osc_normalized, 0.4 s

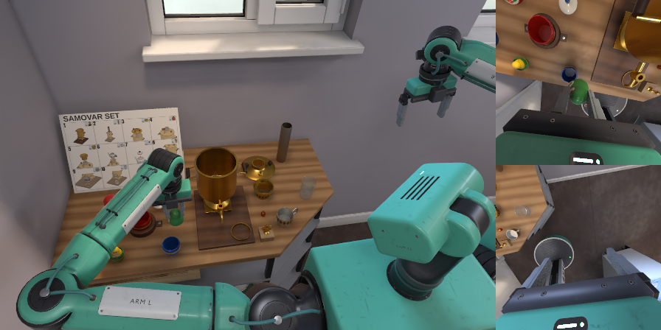R 473 -274 1270, -4 -18 -98, -2 -98 18, 110. L 459 435 990, 1 -1 -100, 3 -100 1, 33. Base. Camera -146 373 1786, 69 -17 -71, -19 -98 5

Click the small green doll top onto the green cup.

[0.000, 0.000, 0.000, 0.000, 0.000, 0.000, -1.00, -0.003, 0.559, -0.204, 0.000, 0.000, 0.000, 0.58, 0.000, 0.000, 0.000]
